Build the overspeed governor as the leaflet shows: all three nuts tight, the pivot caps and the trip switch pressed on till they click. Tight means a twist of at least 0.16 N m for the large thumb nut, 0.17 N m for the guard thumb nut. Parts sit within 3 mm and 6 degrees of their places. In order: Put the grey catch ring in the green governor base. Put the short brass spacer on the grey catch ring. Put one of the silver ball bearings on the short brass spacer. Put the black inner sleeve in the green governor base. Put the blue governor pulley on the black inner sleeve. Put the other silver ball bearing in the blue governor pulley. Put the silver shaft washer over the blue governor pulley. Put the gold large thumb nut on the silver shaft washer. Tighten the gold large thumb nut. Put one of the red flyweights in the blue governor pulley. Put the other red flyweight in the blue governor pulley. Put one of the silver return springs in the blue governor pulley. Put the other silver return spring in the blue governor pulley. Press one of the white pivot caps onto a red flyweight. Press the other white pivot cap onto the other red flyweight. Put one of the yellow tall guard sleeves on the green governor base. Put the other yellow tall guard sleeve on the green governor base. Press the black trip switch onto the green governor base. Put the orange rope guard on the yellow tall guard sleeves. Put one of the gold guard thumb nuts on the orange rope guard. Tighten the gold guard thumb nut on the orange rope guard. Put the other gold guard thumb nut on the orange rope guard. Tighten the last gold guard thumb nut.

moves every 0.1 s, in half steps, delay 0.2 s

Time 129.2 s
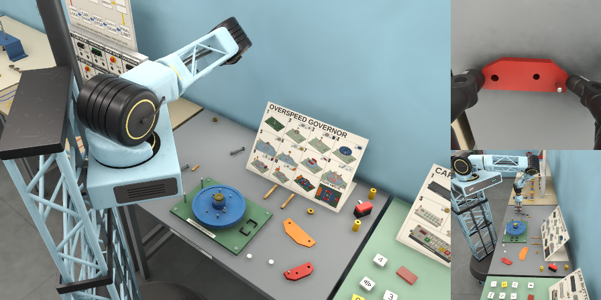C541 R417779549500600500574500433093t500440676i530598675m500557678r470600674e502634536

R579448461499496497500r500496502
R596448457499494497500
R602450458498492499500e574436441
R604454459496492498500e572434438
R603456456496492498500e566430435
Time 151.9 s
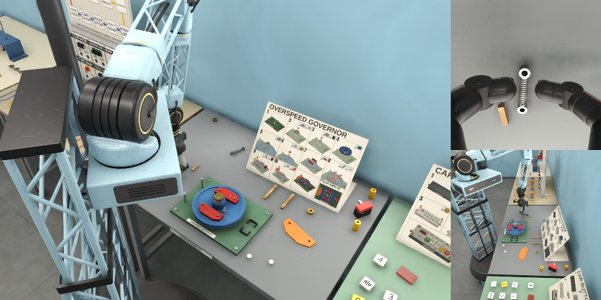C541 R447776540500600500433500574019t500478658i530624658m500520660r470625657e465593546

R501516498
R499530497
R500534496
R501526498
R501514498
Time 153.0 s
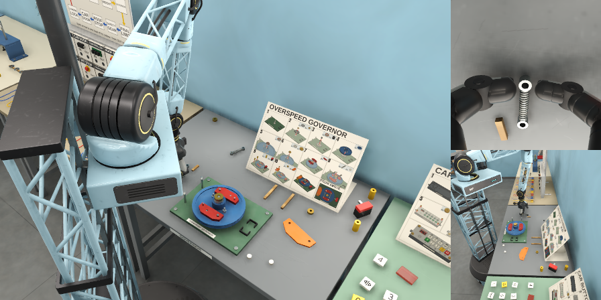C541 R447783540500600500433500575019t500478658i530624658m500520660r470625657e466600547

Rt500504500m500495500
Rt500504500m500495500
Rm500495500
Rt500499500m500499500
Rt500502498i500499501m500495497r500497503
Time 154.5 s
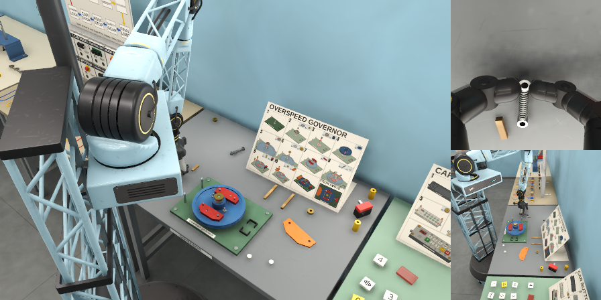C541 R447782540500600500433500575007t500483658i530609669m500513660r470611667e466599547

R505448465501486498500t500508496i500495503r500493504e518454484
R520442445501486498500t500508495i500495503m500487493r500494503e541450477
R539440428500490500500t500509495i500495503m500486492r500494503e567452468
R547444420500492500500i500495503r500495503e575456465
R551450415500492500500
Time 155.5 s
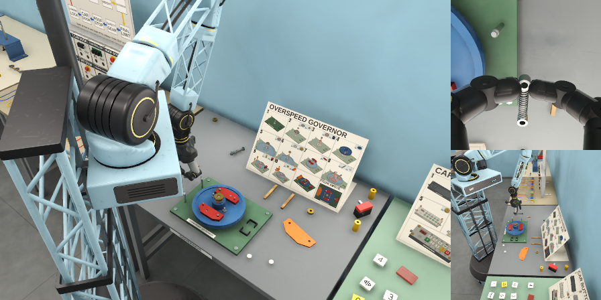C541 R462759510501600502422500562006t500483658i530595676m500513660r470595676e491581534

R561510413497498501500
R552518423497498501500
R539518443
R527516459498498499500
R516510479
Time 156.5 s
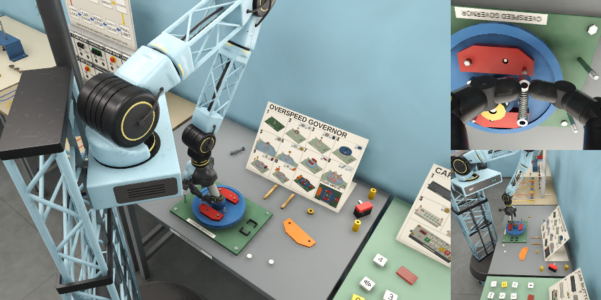C541 R479762486500600500419500559006t500483659i530595676m500513660r470595676e518589520

R497506497503502493500
R498508499503500493500
R496514498
R498518499
R501518498
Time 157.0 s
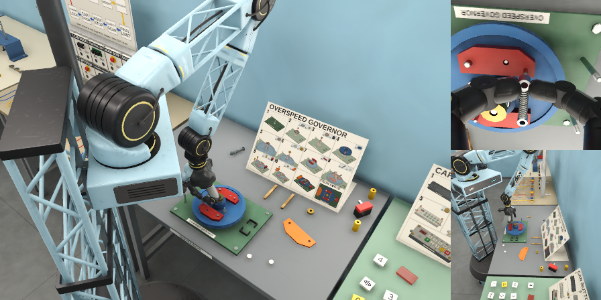C541 R479763485505600502420503560006t500483659i530595676m500513660r470595676e517593522

R501516498
R498512499
hold
R500500500
hold
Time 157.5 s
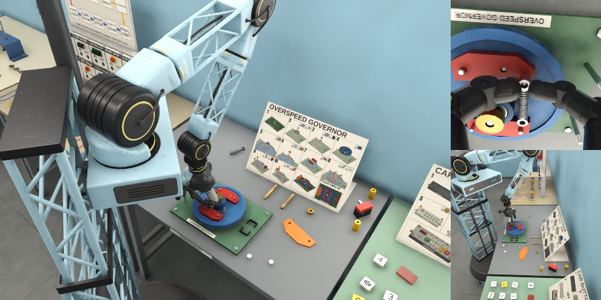C541 R479767485505600502420503560006t500483659i530595676m500513660r470595676e517598523

hold
R500504500500502500500
R499508502500504500500
R499508502
hold
hold
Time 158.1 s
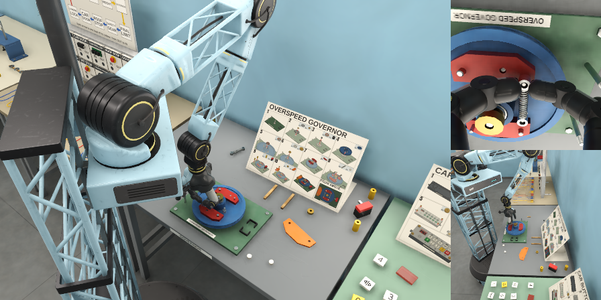C541 R479768485505600502421503561006t500483659i530595676m500513660r470595676e518599523

hold
Rt500505497m500493496
Rt500500499m500499500
Rt500499500m500501500
hold
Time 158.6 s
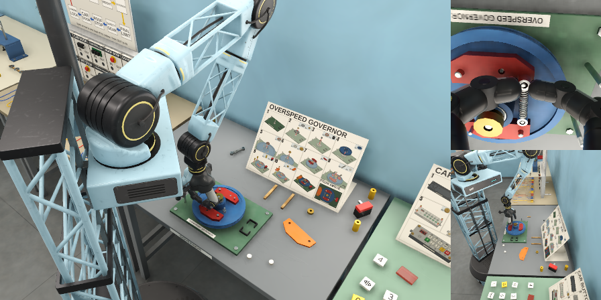C541 R479768485505600502421503561006t500483659i530595676m500513660r470595676e518599523

Rt500498500m500502500
Rt500497500i500511495m500504500r500511494
Rt500495500i500520489m500506500r500518490
Rt500497500i500520488r500520488
Ri500515489r500518488
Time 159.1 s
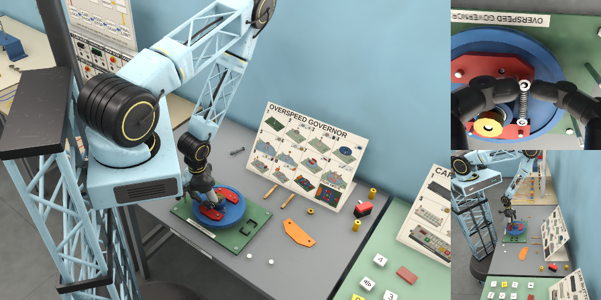C541 R478768485505600502421503561010t500481658i530598675m500515660r470597675e518599523

Ri500511491r500512490
Ri500508494r500508493
Ri500505496
Rr500503497
Rr500503497
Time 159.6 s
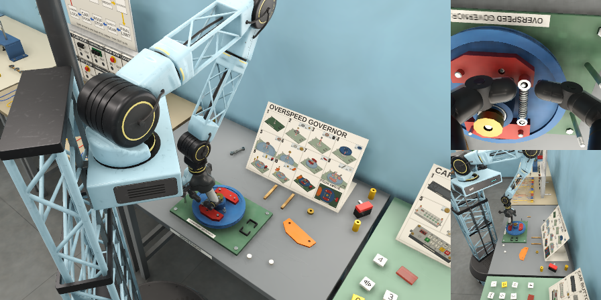C541 R478768485505600502421503561018t500478658i530622659m500519660r470620661e518599523

Rr500503497
R500496500r500506495
R501482507500502500500
R501466518500504500500r500507493
R505456544500508500500r500503497
R510456570498512499500r500502498e458414501
R521470595497512501500e453422503
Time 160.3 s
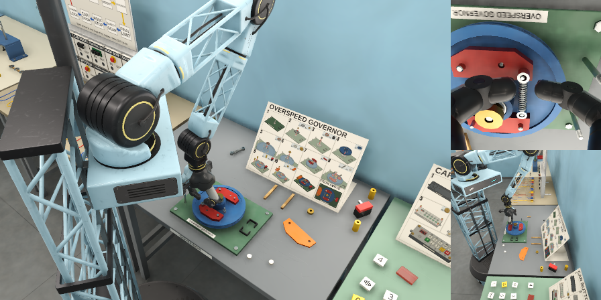C541 R479765487505600502422503562018t500478658i530624657m500519660r470623658e516595523

R528488604499512502500r500505496e449442512
R534504610501512503500e452466518
R535514608501512503500r500502498e458484521
R536520606501512503500e459498523
R537524604501512503500e459508528
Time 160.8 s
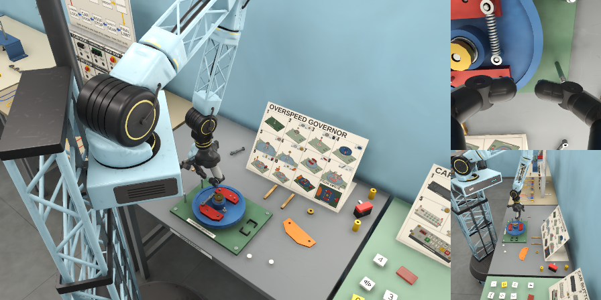C541 R484760509505600501429503570018t500478658i530624657m500519660r470625657e505579525

R536524606501512503500e458516530
R536526606501510503500e455522532
R535526603501510503500e452528533
R535526603499512502500e449534536
R537526604500512500500e449540536
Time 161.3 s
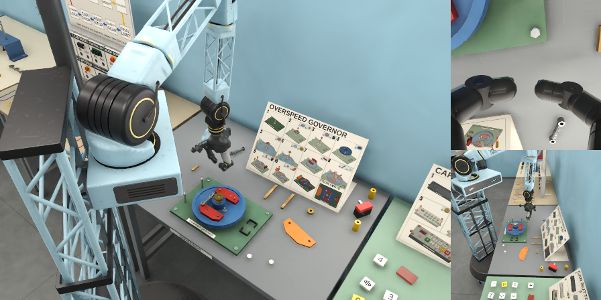C541 R493766536502600500436501577018t500478658i530624657m500519660r470625656e494581532

R536526606502512501500e447544535
R533522598502510501500
R531518588502510501500
R523518567
R514520541500504500500
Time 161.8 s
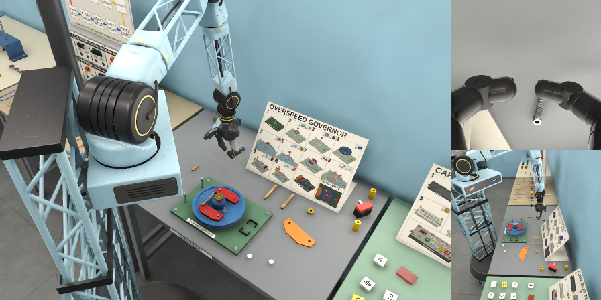C541 R502773562500600500445500583018t500478658i530624657m500519660r470625656e480591541

R509514519
R502506505
R500500500503500499500
R500498500
hold
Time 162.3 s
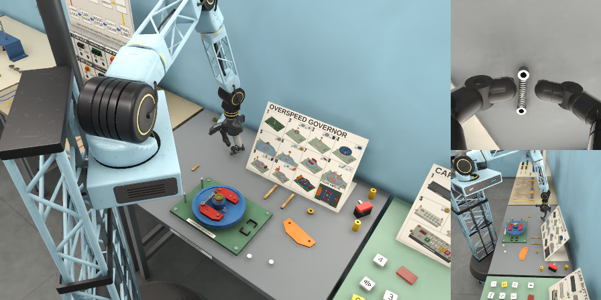C541 R505776572500600499448501585018t500478658i530624657m500519660r470625656e476599545

R501508498
R502524496
R503536497
R503534499
R501522498
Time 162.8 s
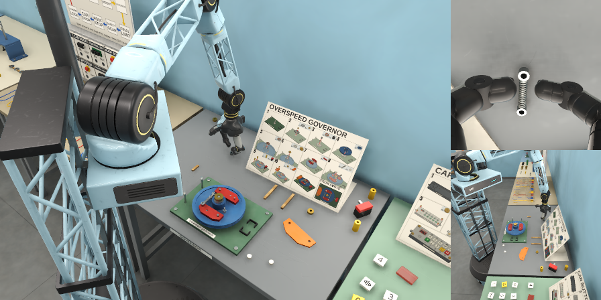C541 R506778572500600500448500585018t500478658i530624657m500519660r470625656e477600544

R501508498502502501500
R501502498
R501500498500500500500
hold
hold
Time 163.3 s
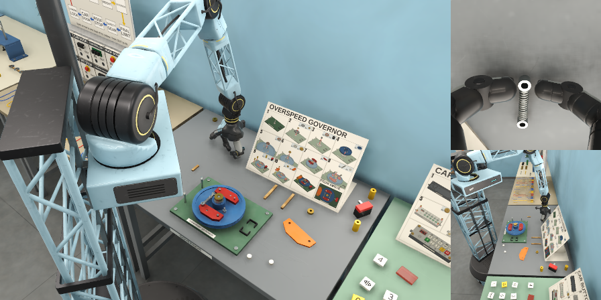C541 R506783571500600501448499586018t500478658i530624657m500519660r470625656e479605545

Rt500502500m500498500
Rt500505500m500495500
Rm500495500
Rt500505500m500495500
Rt500504500m500495500
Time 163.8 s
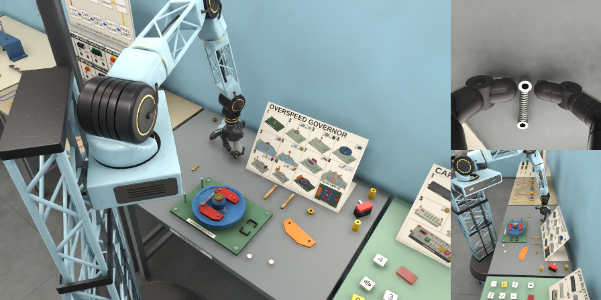C541 R506783571500600500448500585015t500480658i530624657m500518660r470625656e479605545

Rt500504500m500495500
Rt500500499m500497499r500499501
Rt500502497i500496503m500495496r500495504
Ri500494505r500494505
Rt500505498i500493506m500493497r500493506
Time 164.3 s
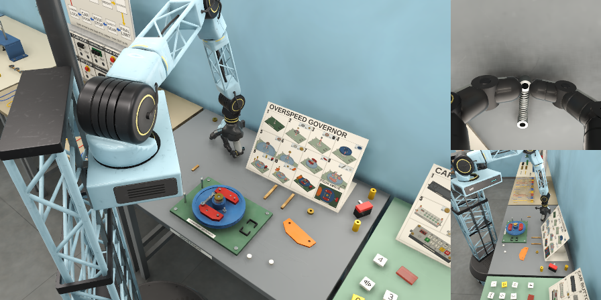C541 R506783571500600500448500585007t500483659i530624657m500513661r470625657e479605545

Rt500505498i500493505r500493506
Rt500506498i500493505m500492497r500492506
Rt500506497i500494505m500491496r500495504
Ri500493504m500490495r500496502
R501496498500502500500t500507496i500494504r500496502
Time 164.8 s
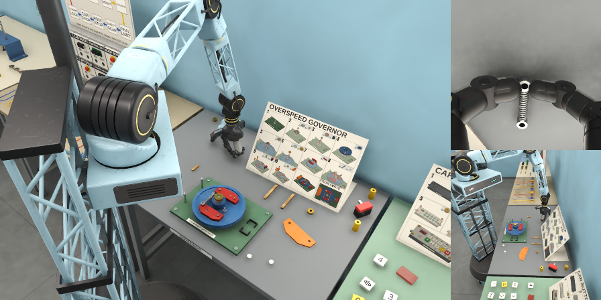C541 R506783571500600500448500585007t500483658i530615664m500513661r470616664e479605545

R500488496500504500500i500498501m500489494r500496503
R495480487500510500500t500508496i500495503m500488494r500493504
R489474475500520500500
R483470460502536501500t500509495i500494503m500487493
R479468445502548501500t500509494i500495503m500486492r500494503
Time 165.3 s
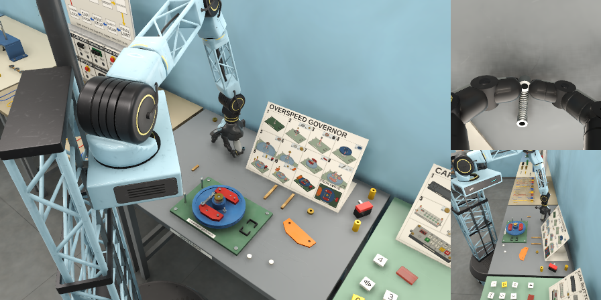C541 R506781570500600500451500587006t500483659i530608670m500513661r470608669e478602544

R476468430500558500500i500494503r500493503
R474466425500564500500i500494503r500493503
R475466423500566500500
R482466422500566500500
R489470423499566502500i500498501r500498501
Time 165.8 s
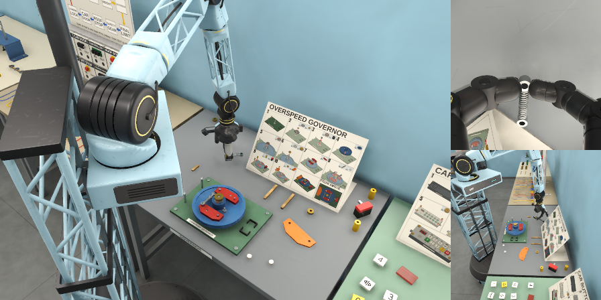C541 R500773556501600501491499600006t500483659i530598675m500513661r470598674e483591540

R491472426501566503500
R497476429501564503500
R502478431501562503500e596484433
R506482433499562502500e589492433
R508484433499564502500e596498422
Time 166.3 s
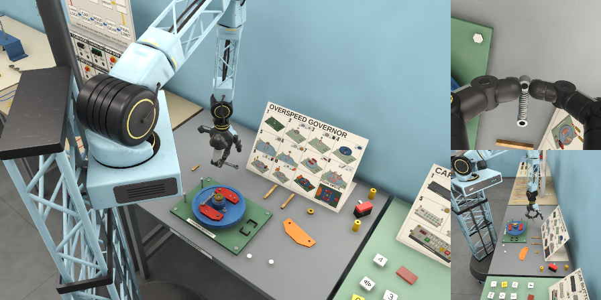C541 R497765538501600501547498588006t500483659i530596676m500513661r470595676e504581527

R513484431499566502500e604504411
R518486431501566503500e599508406
R517488433501566503500
R518492436501566503500
R520492436499568502500
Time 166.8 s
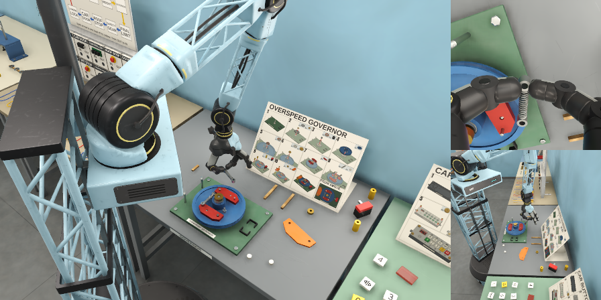C541 R500761521501600501587499549006t500483659i530595676m500513661r470595676e529581506

R521494437499566502500
R521498439500566500500
R520502441500566500500
R517506442500566500500e560540391
R515508447500562500500e552544394
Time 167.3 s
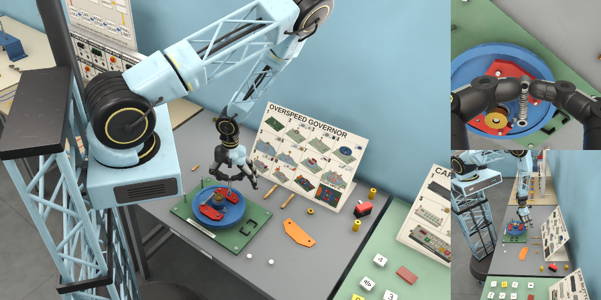C541 R504759505500600500600500492006t500483659i530595676m500513661r470595676e548586481

R511512455500554500500e543540408
R508510467500540500500
R505510480502526501500
R502506490
R502502496500504500500
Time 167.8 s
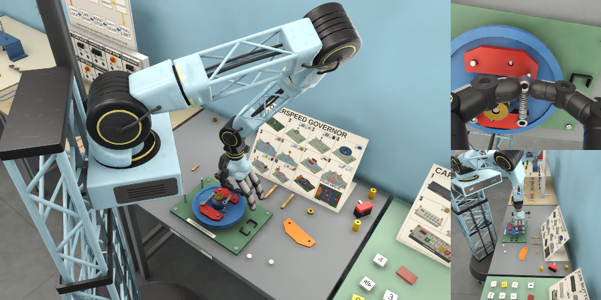C541 R508761493500600500583499445006t500483659i530595676m500513661r470595676e560595458

hold
hold
R500502500497500503500
R502504501496500505500
R503506503495500506500
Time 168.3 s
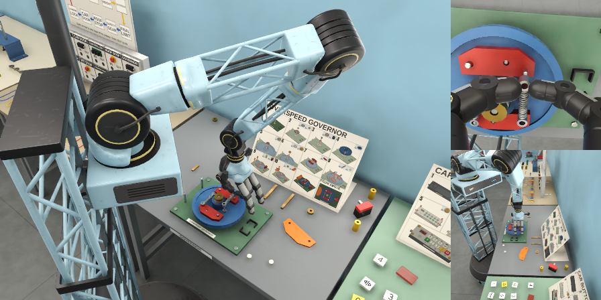C541 R508762492500600500580500440006t500483659i530595676m500513661r470595676e561597455

R503508503495498506500
R502512501
R500516500499500502500
R498518499
R500518500
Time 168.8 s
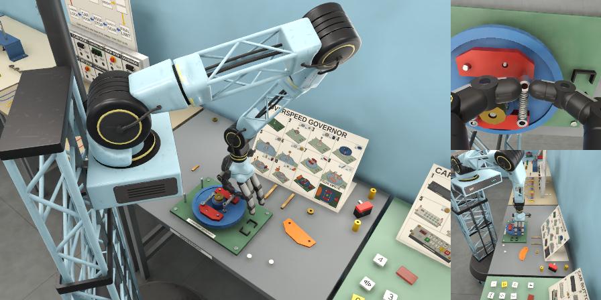C541 R509763493496600496580501441006t500483659i530595676m500513661r470595676e559595460

hold
R500504500
hold
hold
R498504499500502500500
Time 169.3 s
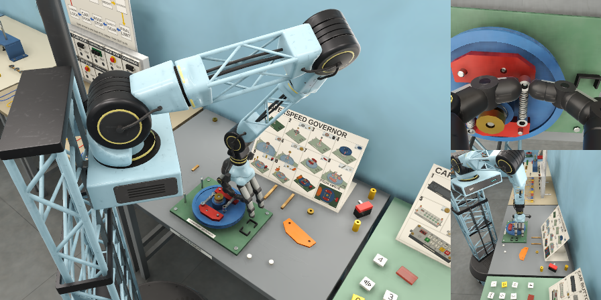C541 R509767493496600496580501440006t500483659i530595676m500513661r470595676e560599460

R499508497
R501508498500502500500
hold
hold
hold
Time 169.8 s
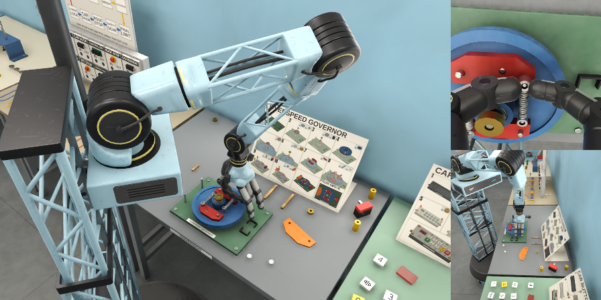C541 R509768492495600496580501440006t500483659i530595676m500513661r470595676e560600460

Rt500505497m500492496
Rt500501500m500499500
Rt500499500m500501500
hold
Rt500498500m500502500
Rt500497500i500511494m500504500r500511495
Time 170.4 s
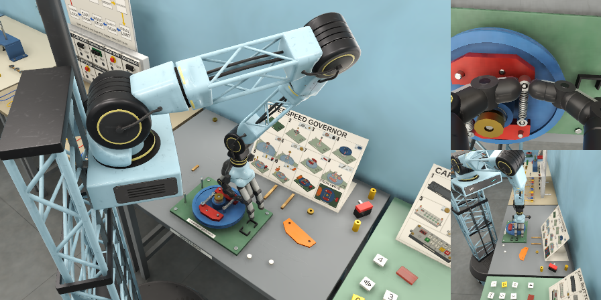C541 R509768492496600496579501439007t500483659i530595676m500513661r470595676e560600460

Rt500495499i500517491m500506499r500516491
Rt500496499i500517490r500521488
Rt500498499i500516489r500518487
Ri500512491r500513491
Ri500510492r500508494
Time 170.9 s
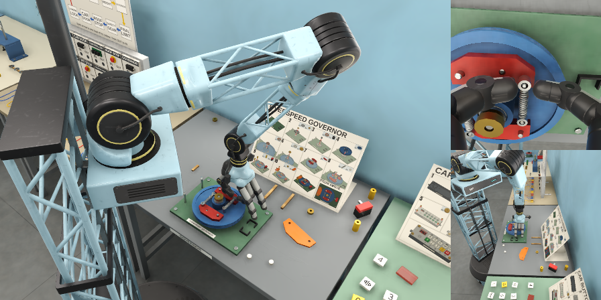C541 R509768492496600496579501439016t500479658i530610668m500518660r470610668e560600460

hold
Ri500502498
Ri500502498r500501499
Ri500503497
R501498498t500499500m500501500r500503497
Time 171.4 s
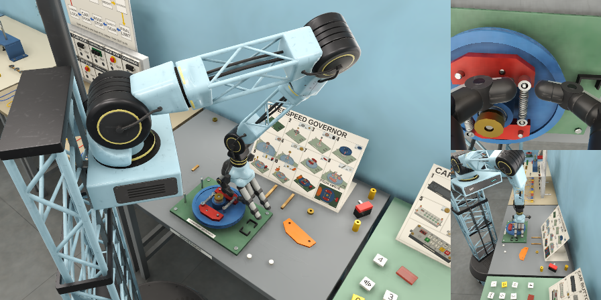C541 R509768492496600496579501439018t500478658i530622659m500520660r470622659e560600460

R509488489
R520476474
R541478448501502498500
R556490424e513472416
R560506404503502499500e515490397
R556514394503500499500e514496395
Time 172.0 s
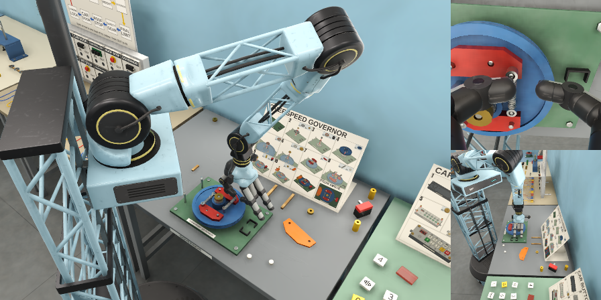C541 R511765489496600497579501439020t500477658i530622659m500520660r470622659e560595455

R550518389502500496500e511504393
R547520390502498496500e508506390
R545522389e503506396
R547522390501498498500
R545518395502498496500
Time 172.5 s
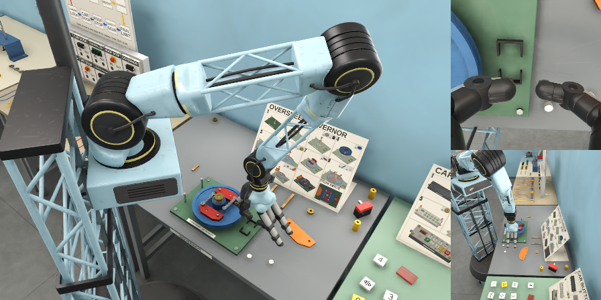C541 R526768462498600499579501439020t500477658i530622659m500520660r470622659e564595429

R541516404
R532518424
R520520450
R510514478
hold
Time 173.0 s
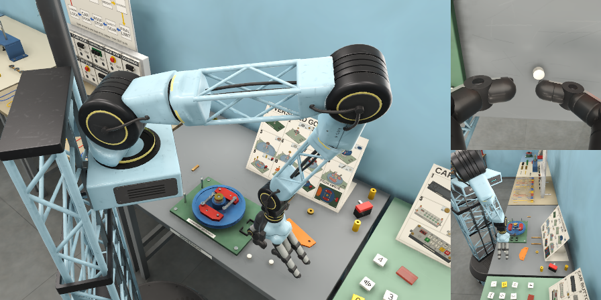C541 R537773437499600500580501440020t500477658i530622659m500521660r470622659e562595407

hold
hold
hold
R504520502501498498500
R505536502
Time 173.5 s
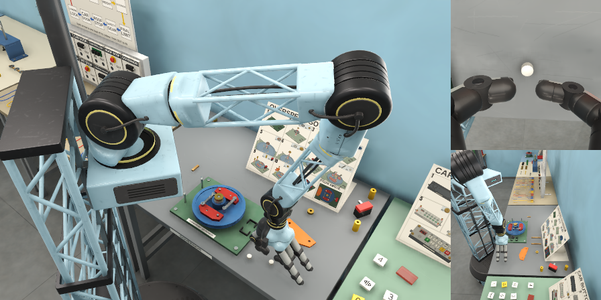C541 R538775435500600500580500440020t500477658i530622659m500521660r470622659e562596405

R506542501
R504532500
R500518500
hold
hold
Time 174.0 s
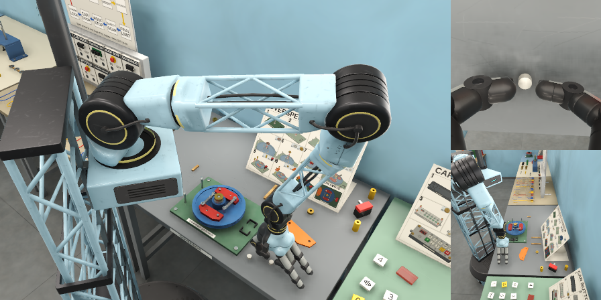C541 R539782435500600500581500441020t500477658i530622659m500521660r470622659e564604405

hold
Rt500504500i500503498m500497500r500503498
Rt500505500m500495500
Rt500505500m500495500
Rt500504500m500495500
Rt500503500m500495500
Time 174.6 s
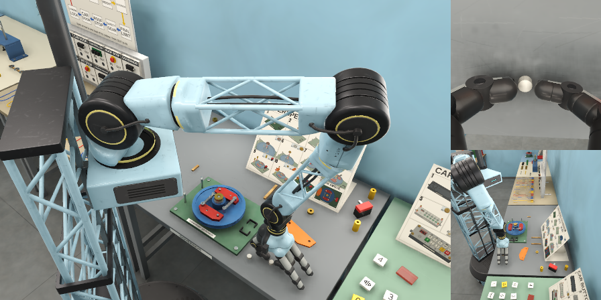C541 R539783435500600500581500441015t500480658i530623658m500518660r470623658e564605404

Rt500503500m500495500
Rt500500499m500498499
Rt500503497i500495504m500493495r500495504
Rt500506495i500493506m500488492r500493506
Rt500508495i500492506m500487492r500492506
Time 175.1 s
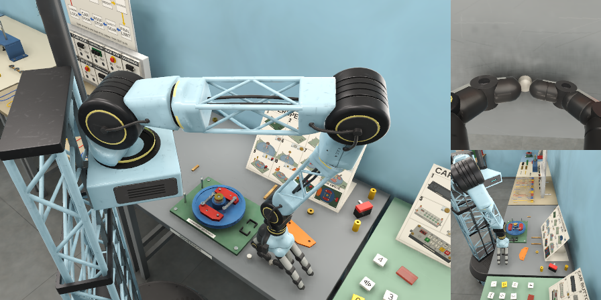C541 R539782435500600500581500441008t500483659i530624657m500514661r470625657e564605404

Rt500509495i500492506m500487493r500492506
Ri500492506r500492506
Ri500492505r500492505
Ri500492505r500492505
Ri500492505r500492505
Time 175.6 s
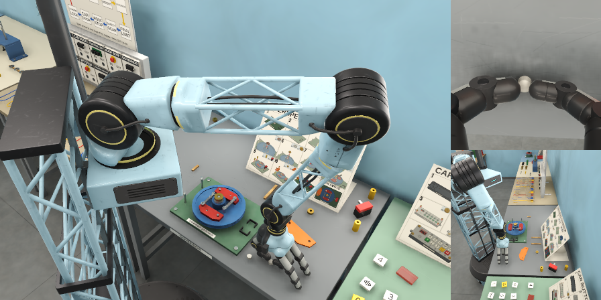C541 R539783435500600500581500441008t500482658i530614665m500514660r470614665e564605404

Ri500492505r500492505
R499492502i500492505r500492504
R493486506i500492504r500492504
R483480514500496500500i500492504r500492504
R470478522500494500500e500490511
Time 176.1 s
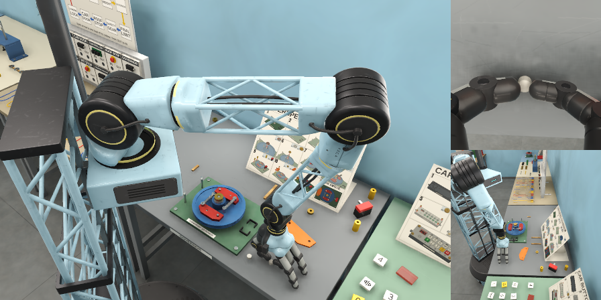C541 R539782435501600500581500441008t500482658i530603672m500514660r470603672e564604404

R452476538500490500500e503494519
R436474550500486500500e505500528
R423472560499482502500e506506540
R419470564499482502500e507508547
R417468564500482500500e509506559
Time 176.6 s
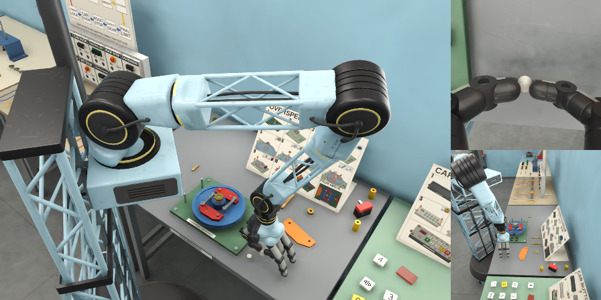C541 R530776442501600500584500446008t500482658i530596676m500514660r470596676e564602408

R416466565500482500500e507510567
R414468565500482500500e507512573
R416470565501484503500e502516578
R420476561501484503500e501518581
R431480557500486500500e500520579
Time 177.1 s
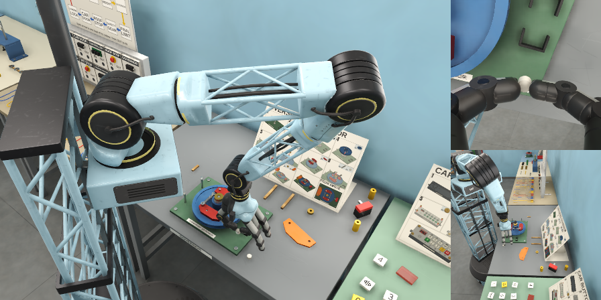C541 R509768458501600500592499460008t500482658i530595676m500514660r470595676e566605423

R447490544500488500500e498522563
R462496531500492500500
R481502518
R492500507
hold
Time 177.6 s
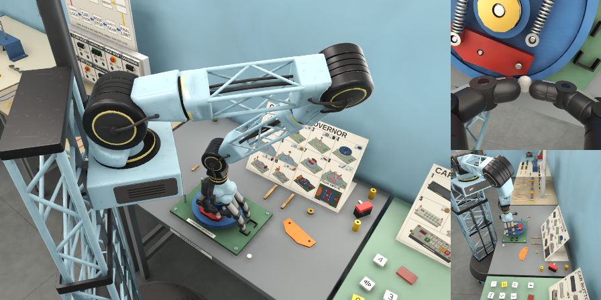C541 R494764470500600500596500471008t500482658i530595676m500514660r470595676e565610440

hold
hold
R502502505503500503500
R504506511505500504500
R506510511505500502500
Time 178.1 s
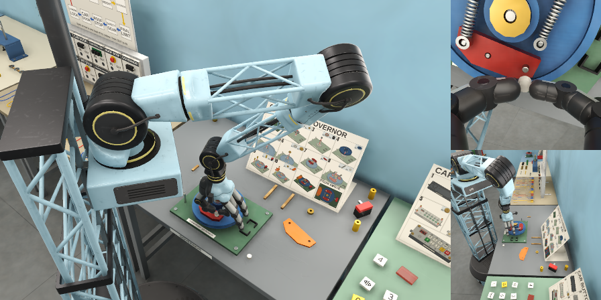C541 R493764471500600500596500471008t500482658i530595676m500514660r470595676e565610442

R503512508504500502500
R501514503
R500516500
hold
R500504500
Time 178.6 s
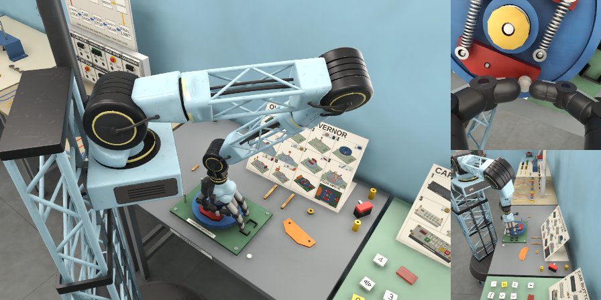C541 R494766473498600503596503471008t500482658i530595676m500514660r470595676e566612439

hold
hold
R500506500
R498512499
R498514499502502501500
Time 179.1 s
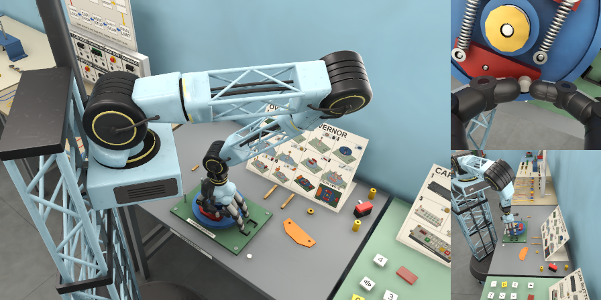C541 R494768473498600503596503471008t500482658i530595676m500514660r470595676e566613439

R498516499
R500514500500502500500
hold
hold
R501510498
